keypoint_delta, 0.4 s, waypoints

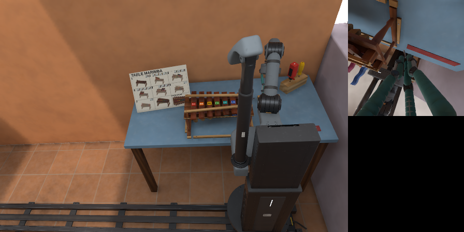R 421 1161 1178, -20 76 -62, 52 62 59, 11. Base. Camera 1329, -11 73 68, 99 15 0

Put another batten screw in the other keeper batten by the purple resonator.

R489477453439437487444437453
